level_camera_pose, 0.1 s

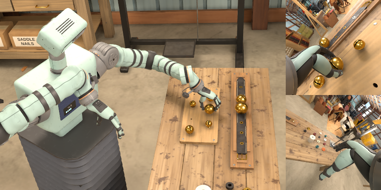R -213 945 1045, 0 100 0, 79 0 -61, 81, tips 13 -10 103, 18 89 104, 3 90 105. L 162 1279 1497, 0 100 0, -99 0 16, 42, tips 12 -11 104, 18 -65 105, 3 -66 105. Base. Camera 2123, -7 61 79, 99 11 0
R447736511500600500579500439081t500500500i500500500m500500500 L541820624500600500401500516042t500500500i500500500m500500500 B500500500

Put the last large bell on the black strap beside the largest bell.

L540819624500600500401500516027t501489499i500508499m500506499
